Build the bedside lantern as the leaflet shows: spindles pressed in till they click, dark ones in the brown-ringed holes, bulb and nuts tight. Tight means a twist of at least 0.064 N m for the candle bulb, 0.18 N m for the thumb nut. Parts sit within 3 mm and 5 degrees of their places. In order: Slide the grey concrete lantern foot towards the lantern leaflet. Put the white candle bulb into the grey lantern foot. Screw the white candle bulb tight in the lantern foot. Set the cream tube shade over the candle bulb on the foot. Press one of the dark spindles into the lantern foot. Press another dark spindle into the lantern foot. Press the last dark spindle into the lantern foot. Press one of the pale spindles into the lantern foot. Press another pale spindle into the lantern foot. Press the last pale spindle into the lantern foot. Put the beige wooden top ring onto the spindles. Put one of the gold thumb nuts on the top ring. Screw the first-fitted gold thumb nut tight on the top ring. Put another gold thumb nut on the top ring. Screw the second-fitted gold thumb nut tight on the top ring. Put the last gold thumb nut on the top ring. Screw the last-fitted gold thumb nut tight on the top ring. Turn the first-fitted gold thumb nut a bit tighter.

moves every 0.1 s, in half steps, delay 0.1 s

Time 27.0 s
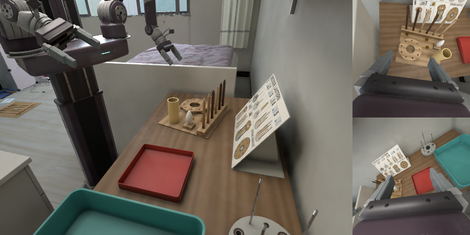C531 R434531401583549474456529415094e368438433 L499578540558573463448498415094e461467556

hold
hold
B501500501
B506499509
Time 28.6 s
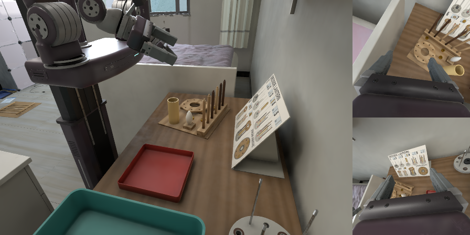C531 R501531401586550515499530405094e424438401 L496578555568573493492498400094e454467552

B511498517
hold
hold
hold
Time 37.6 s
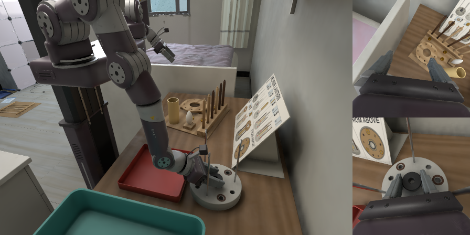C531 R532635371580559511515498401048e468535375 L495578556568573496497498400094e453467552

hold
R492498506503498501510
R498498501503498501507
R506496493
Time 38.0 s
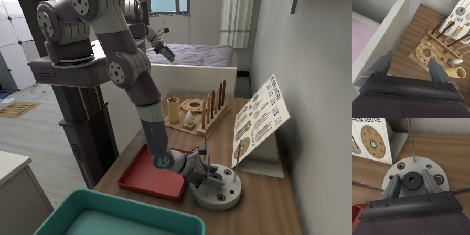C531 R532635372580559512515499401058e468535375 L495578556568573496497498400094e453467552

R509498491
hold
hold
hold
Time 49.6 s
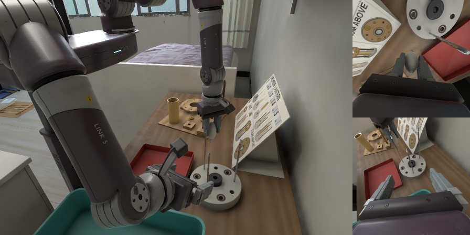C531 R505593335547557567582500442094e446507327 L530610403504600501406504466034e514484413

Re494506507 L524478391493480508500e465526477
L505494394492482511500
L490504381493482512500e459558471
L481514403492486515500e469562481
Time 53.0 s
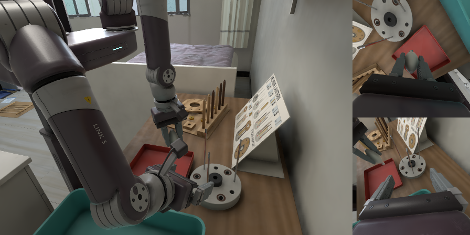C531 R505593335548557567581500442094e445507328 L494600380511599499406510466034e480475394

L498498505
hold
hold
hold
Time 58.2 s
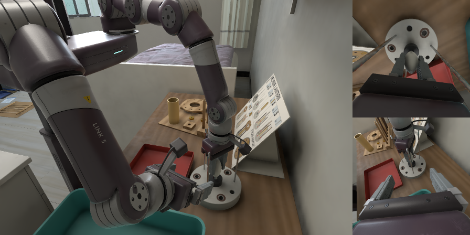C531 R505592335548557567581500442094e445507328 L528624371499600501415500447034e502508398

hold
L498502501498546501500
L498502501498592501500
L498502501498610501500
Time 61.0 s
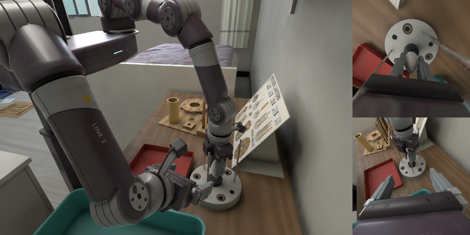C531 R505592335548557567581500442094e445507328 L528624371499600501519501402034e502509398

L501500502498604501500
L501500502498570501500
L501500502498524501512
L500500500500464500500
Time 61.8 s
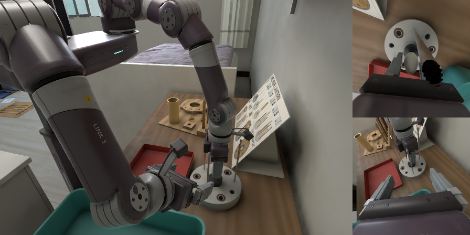C531 R505592335548557567581500442094e445507328 L528625371499600501498501400046e502509398

L498498501502390499500
L499498503501390497500
L499498503501388497500
L499498503502388499500
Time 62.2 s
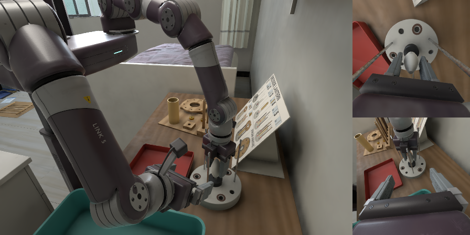C531 R505592335548557567581500442094e445507328 L528625371499600501572501431046e502509398

L499498503500390500500
L499496503499390498500
L498496501502388499500
L498498501502388499500
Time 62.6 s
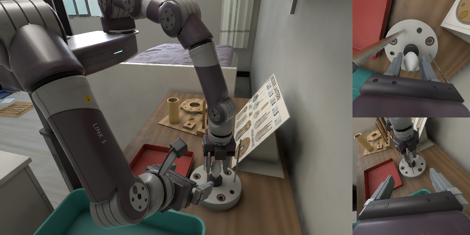C531 R505592335548557567581500442094e445507328 L528624371499600501600501506046e502509399

L499498503500390500500
L499498503499390498500
L499498503502388499500
L498498501502388499500
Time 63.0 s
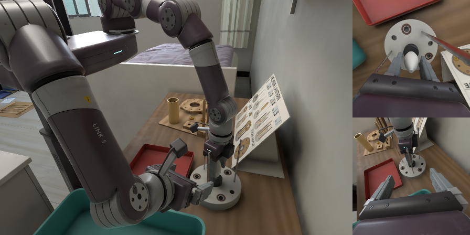C531 R505592335548557567581500442094e445507328 L528624371499600501563500577046e502509399

L499498503499388498500
L499498503499390498500
L497498504500390500500
L498496501502390499500
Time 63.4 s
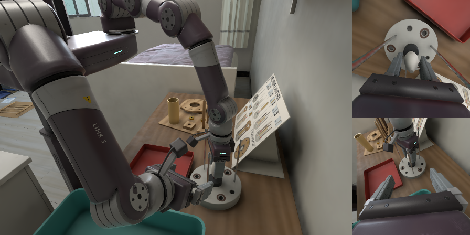C531 R505592335548557567581500442094e445507328 L528624371499600501486499599046e502509399

L500496500501388497500e505498496
L498498501499388498500
L497498504500390500500
L501494502502390499500
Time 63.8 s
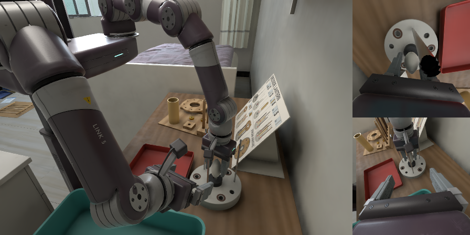C531 R505593335548557567581500442094e444508328 L528625371499600501417499556046e502509398

L497500504502388499500
L498498501501388497500
L498498501501396497495
L499498503500430500500
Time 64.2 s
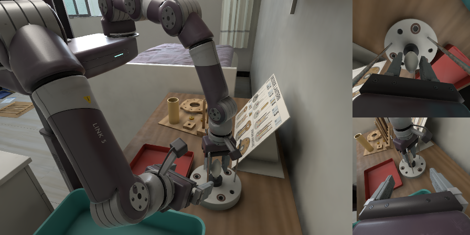C531 R505592335548557567581500442094e445508328 L528624371499600501403499477046e502509398

L499498503500468500495
hold
L499498503500500500495
hold
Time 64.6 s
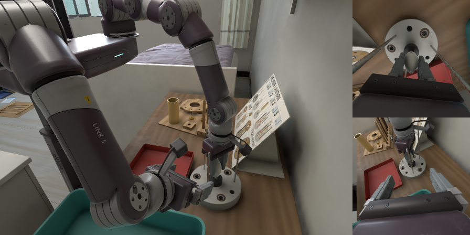C531 R505592335548557567581500442094e445508328 L528624371499600501415500447036e502509398

hold
hold
L499498503500500500495
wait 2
L499498503500546500507
L499498503498592501500
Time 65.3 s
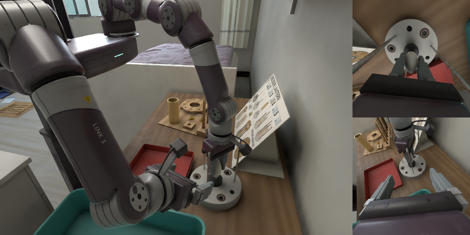C531 R505592335548557567581500442094e445508328 L528624371499600501413499450034e502509398

L499498503498610501500
L499498503498610501500
L499498503499610503500
L499498503499610503500
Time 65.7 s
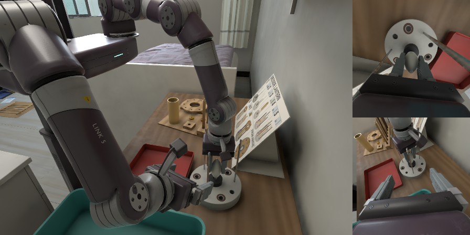C531 R505592335548557567581500442094e445508328 L528624371499600501404499528034e502509398

L499498503499612503500
L499498503499612503500
L499498503499612503500
L501498502499610503500
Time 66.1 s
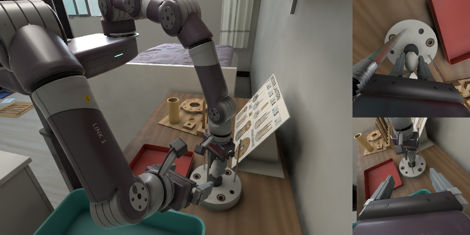C531 R505592335548557567581500442094e445508328 L528624371499600501456499590034e502509398

L501498502501610502500
L501498502500612500500
L501498502498612501500
L501498502498612501500
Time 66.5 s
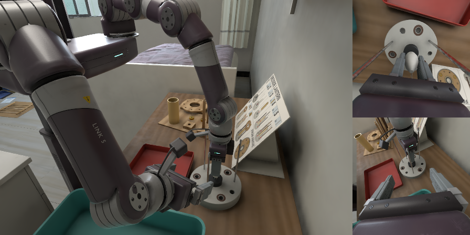C531 R505592335548557567581500442094e445508328 L528624371499600501536499593034e502509398

L501498502498612501500
L500498500498610501500
L500498500498610501500
L500498500498612501500
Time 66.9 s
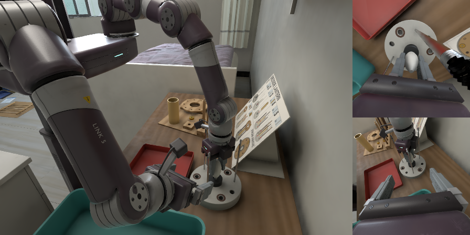C531 R505592335548557567581500442094e445508328 L528624371499600502593500537034e502509398

L500498500498612501500
L500498500499610503500
L498498501499612503500
L498498501498612501500
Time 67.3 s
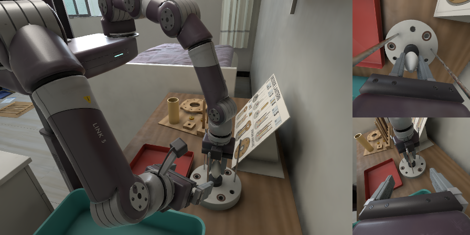C531 R505592335548557567581500442094e445508328 L528624371499600502590502456034e501509398

L498498501498610501500
L498498501499610503500
L498498501499612503500
L498498501499612503500
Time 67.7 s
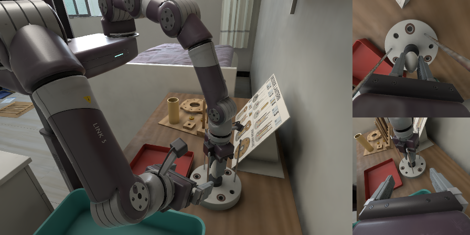C531 R505592335548557567581500442094e445508328 L528625371499600501529502404034e501509398

L498498501498612501500
L498498501498604501500
L498498501498570501500
L499498503498524501512
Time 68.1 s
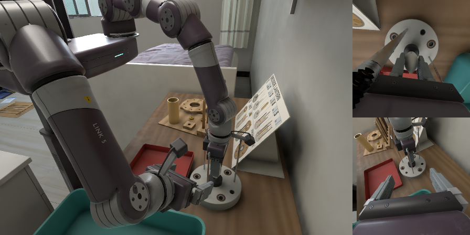C531 R505592335548557567581500442094e445508328 L528625371500600502454501411034e501510399

L499498503498464501500
L499498503500414500500
L498498501502392499500
L498498501502388499500
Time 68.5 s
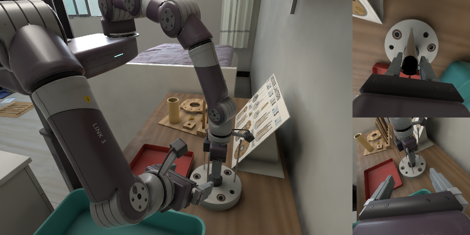C531 R505592335548557567581500442094e445508328 L528625371499600501487501401046e501510399

L499498503499388498500
L499498503499388498500
L499498503502390499500e505498496
L499498503502390499500
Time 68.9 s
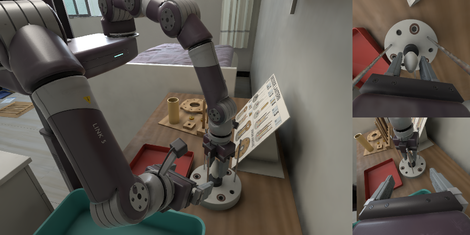C531 R505592335548557567581500442094e445508328 L528625371499600501565501424046e501510399

L497498504502388499500
L498494501500388500500
L497498504500390500500
L499498503502390499500
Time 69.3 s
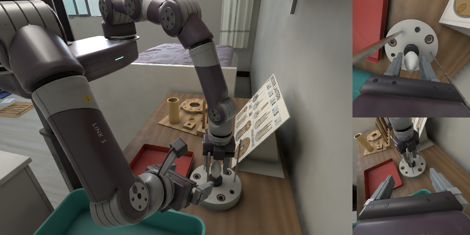C531 R505592335548557567581500442094e444508328 L528624371499600501600501496046e502509398

L498498501502388499500
L498498501502388499500
L499498503499390498500
L499498503499390498500
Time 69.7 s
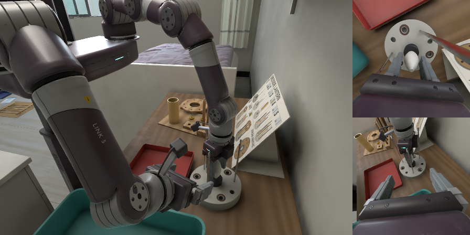C531 R505592335548557567581500442094e444508328 L528624371499600502571500571046e502509398

L499498503502388499500
L499498503502388499500
L498498501499388498500
L498496501499390498500
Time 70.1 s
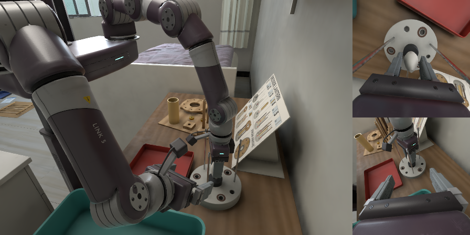C531 R505592335548557567581500442094e444508328 L528624371499600502496498600046e502509398

L499498503500390500500
L499498503502388499500
L499498503502388499500
L498498501501390497500
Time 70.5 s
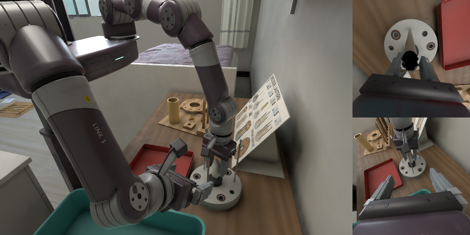C531 R505592335548557567581500442094e444508328 L528624371498600501424498564046e502509398

L498498501499390498500
L498498501499390498500
L499498503502388499500
L499498503502396499497
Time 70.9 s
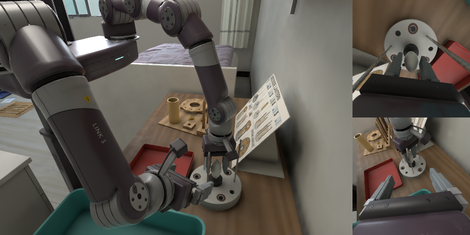C531 R505592335548557567581500442094e444508328 L528624371499600501401499488046e502509399

L499498503499430498500
L499498503499468498497
hold
L498498501500498500497
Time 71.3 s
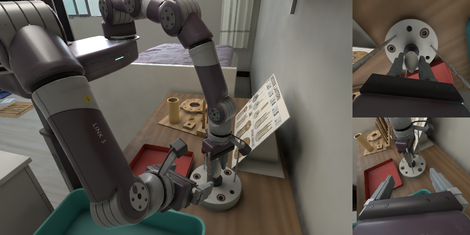C531 R505592335548557567581500442094e444508328 L528624371499600501415500447040e502509399

hold
L499498503500500500497
hold
L499498503500526500497
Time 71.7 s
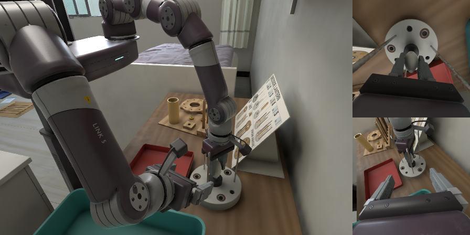C531 R505592335548557567581500442094e444508328 L528624371499600501415500447035e502509399

L499498503500570500500
L499498503500600500500
L499498503498610501500
L499498503499612503500
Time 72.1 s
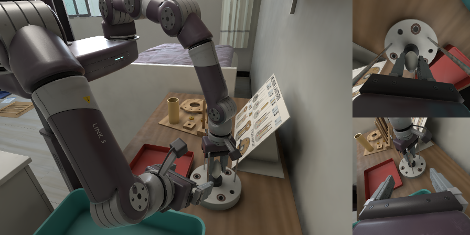C531 R505592335548557567581500442094e444508328 L528624371499600501400499497034e502509398

L499498503499612503500
L499498503499610503500
L499498503498610501500
L499498503500612500500
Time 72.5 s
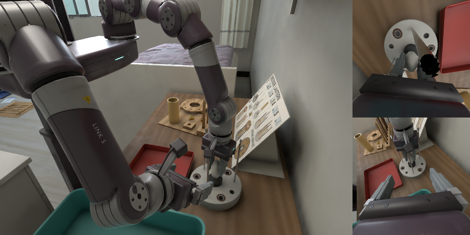C531 R505592335548557567581500442094e444508328 L528624371499600501430499572034e502509399

L501498502500612500500
L499498503499612503500
L501498502499612503500
L501498502500610500500
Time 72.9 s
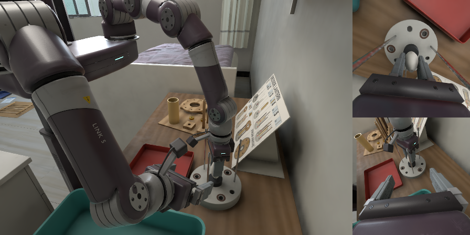C531 R505592335548557567581500442094e444508328 L528624371498600501506499600034e502509399

L501498502500610500500
L501498502498612501500
L501498502498612501500
L500498500498612501500
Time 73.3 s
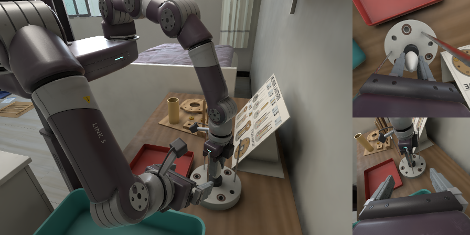C531 R505592335548557567581500442094e444508328 L528625371499600501578500563034e501510399

L500498500498612501500
L500498500498610501500
L500498500498610501500
L498498501498612501500
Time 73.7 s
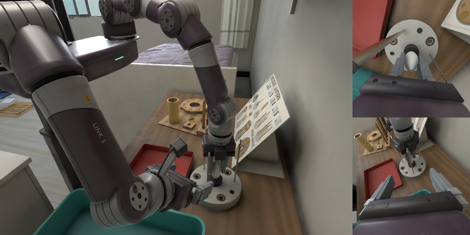C531 R505592335548557567581500442094e444508328 L528625371499600501599501486034e501510399

L498498501498612501500
L498498501498612501500
L498498501498610501500
L498498501498610501500
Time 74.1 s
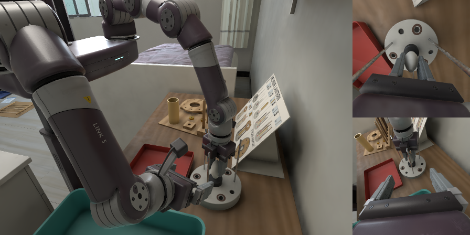C531 R505592335548557567581500442094e444508328 L528625371499600501556501417034e501510399

L498498501498612501500
L498498501498612501500
L498498501498610501500
L499498503500588500500
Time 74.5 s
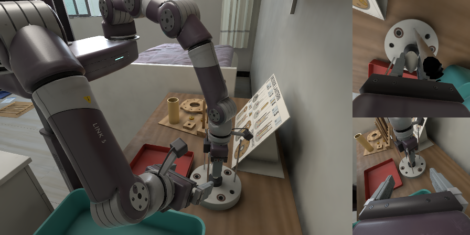C531 R505592335548557567581500442094e444508328 L528625371499600501477501403034e501510399

L499498503500550500500
L499498503498494501512
L499498503500436500500
L499498503502400499500
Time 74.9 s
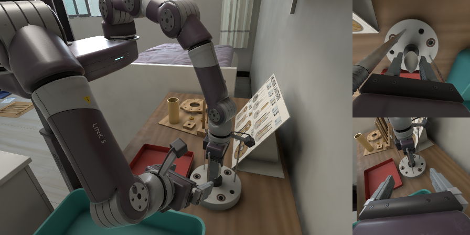C531 R505592335548557567581500442094e444508328 L528625371499600501459500409046e501510399

L498498501502388499500
L498498501499388498500
L499498503499390498500
L499498503502390499500
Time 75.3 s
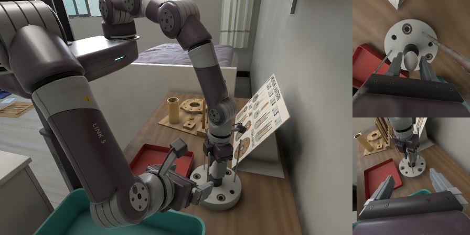C531 R505592335548557567581500442094e444508328 L528625371499600501538501408046e501510399

L499498503502388499500e505500496
L498498501502388499500
L497498504500390500500
L499496503499390498500
